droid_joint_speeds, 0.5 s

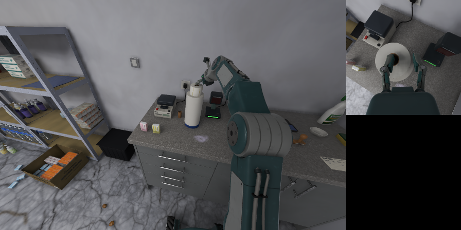R joints -2 29 58 23 50 149, 721 80 323, 68 31 -66, 42 -91 0, 37. Camera 29 166 587, 79 10 -60, 12 -99 0

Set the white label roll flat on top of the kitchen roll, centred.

[0.01, -0.01, -0.16, -0.04, 0.16, 0.07, 0.48]
